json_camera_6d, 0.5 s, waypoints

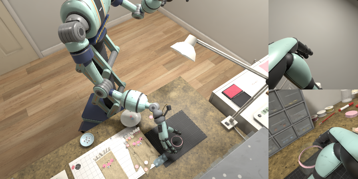R 231 284 1007, 77 58 27, -36 75 -56, 93, tips 15 -7 125, 21 100 126, 4 103 126, -12 101 122. L 199 -450 935, -15 77 -62, -87 19 45, 96, tips 15 12 123, 21 -106 124, 4 -106 125, -13 -107 122. Camera 1044, -9 -60 -79
{"right": {"position": [0.231, 0.284, 1.007], "rotation": [0.524, -0.329, -0.785, -0.363, 0.748, -0.556], "gripper": 0.093, "thumb": [0.015, -0.007, 0.125], "index": [0.021, 0.100, 0.126], "middle": [0.004, 0.103, 0.126], "ring": [-0.012, 0.101, 0.122]}, "left": {"position": [0.199, -0.450, 0.935], "rotation": [-0.461, -0.614, -0.641, -0.874, 0.189, 0.447], "gripper": 0.096, "thumb": [0.015, 0.012, 0.123], "index": [0.021, -0.106, 0.124], "middle": [0.004, -0.106, 0.125], "ring": [-0.013, -0.107, 0.122]}}

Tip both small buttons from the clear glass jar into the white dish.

{"right": {"position": [0.185, 0.251, 0.987], "rotation": [0.524, -0.329, -0.785, -0.363, 0.748, -0.556], "gripper": 0.092, "thumb": [0.015, -0.007, 0.125], "index": [0.021, 0.101, 0.126], "middle": [0.004, 0.101, 0.126], "ring": [-0.012, 0.101, 0.122]}, "left": {"position": [0.199, -0.450, 0.935], "rotation": [-0.461, -0.614, -0.640, -0.874, 0.189, 0.448], "gripper": 0.096, "thumb": [0.015, 0.012, 0.123], "index": [0.021, -0.106, 0.124], "middle": [0.004, -0.106, 0.125], "ring": [-0.013, -0.107, 0.122]}}
